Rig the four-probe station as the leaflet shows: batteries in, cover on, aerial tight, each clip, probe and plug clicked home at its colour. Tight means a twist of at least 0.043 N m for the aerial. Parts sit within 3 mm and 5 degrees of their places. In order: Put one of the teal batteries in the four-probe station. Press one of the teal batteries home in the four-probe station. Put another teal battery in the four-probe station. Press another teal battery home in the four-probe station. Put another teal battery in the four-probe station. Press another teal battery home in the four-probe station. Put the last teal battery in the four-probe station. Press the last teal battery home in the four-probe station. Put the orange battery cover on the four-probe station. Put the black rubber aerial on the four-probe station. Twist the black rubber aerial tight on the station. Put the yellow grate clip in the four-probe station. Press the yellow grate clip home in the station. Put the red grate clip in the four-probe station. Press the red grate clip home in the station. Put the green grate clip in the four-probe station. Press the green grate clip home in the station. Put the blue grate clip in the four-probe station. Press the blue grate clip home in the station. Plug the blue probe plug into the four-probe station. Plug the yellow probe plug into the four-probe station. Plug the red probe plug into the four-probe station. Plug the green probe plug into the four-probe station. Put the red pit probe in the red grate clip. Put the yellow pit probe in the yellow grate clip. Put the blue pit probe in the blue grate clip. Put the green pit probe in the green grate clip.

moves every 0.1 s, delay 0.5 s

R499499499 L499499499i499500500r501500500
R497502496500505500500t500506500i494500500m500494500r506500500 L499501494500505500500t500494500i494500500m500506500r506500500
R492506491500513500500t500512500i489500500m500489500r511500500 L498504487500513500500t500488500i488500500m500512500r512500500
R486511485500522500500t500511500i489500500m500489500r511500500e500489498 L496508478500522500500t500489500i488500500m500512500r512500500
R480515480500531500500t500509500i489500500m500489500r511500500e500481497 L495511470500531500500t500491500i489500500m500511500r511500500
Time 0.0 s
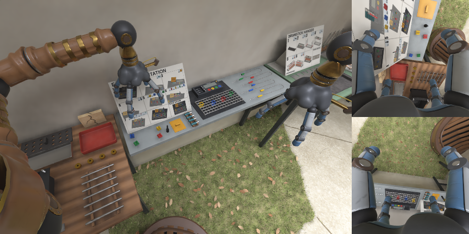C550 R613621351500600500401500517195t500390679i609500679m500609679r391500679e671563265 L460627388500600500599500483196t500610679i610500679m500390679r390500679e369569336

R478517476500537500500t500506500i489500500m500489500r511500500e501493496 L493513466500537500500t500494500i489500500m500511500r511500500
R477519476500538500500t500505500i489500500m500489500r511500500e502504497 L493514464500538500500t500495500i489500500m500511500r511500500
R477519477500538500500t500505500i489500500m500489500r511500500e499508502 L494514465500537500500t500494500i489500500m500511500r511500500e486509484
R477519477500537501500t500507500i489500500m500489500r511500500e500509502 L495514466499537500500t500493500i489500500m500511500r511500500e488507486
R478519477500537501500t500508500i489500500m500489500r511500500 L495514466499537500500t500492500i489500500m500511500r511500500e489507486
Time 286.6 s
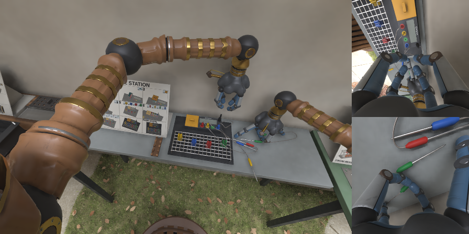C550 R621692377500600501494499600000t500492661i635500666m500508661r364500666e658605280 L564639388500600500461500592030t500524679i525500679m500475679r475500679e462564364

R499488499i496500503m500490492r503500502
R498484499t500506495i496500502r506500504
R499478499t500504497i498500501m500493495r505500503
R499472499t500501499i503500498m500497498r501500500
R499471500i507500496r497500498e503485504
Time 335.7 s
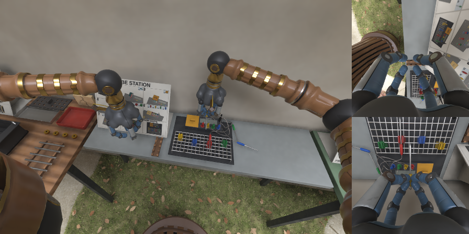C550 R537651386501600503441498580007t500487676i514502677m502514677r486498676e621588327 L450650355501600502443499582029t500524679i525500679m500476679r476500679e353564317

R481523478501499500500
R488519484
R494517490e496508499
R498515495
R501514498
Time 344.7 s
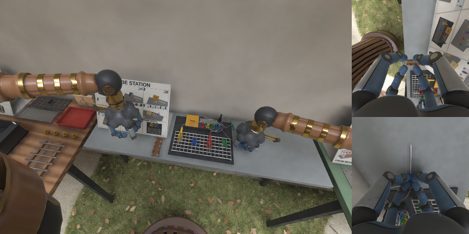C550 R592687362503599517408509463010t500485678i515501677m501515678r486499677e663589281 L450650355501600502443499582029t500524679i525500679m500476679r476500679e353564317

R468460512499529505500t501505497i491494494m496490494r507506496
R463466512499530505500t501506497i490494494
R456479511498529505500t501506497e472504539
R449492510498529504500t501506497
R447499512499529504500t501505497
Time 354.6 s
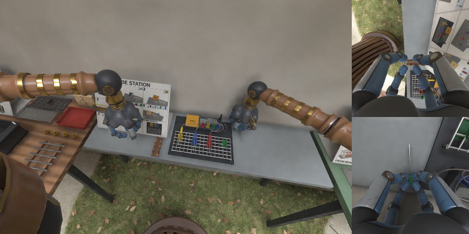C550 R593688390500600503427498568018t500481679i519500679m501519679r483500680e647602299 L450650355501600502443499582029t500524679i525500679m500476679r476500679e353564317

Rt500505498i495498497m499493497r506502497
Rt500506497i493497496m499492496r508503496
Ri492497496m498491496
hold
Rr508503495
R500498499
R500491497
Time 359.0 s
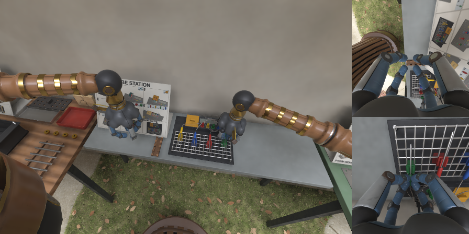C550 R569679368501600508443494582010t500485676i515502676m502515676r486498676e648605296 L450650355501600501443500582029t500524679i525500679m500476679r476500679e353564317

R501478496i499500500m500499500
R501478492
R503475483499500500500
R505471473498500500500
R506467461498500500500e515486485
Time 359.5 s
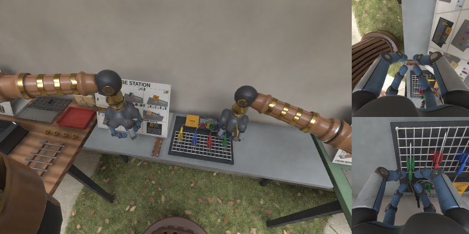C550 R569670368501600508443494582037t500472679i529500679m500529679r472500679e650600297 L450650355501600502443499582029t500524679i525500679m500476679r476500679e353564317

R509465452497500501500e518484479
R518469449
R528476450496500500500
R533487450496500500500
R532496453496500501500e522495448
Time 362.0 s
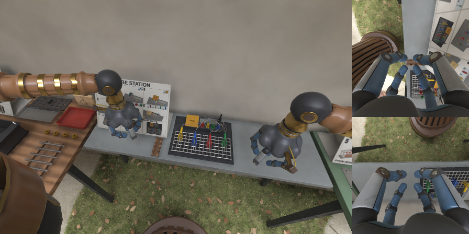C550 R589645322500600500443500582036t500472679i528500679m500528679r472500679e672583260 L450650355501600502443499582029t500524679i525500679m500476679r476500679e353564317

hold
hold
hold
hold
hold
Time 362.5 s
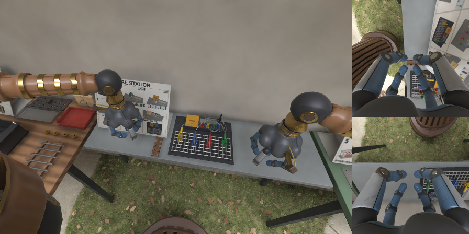C550 R589645322500600500443500582036t500472679i528500679m500528679r472500679e672583260 L450650355501600502443499582029t500524679i525500679m500476679r476500679e353564317

done
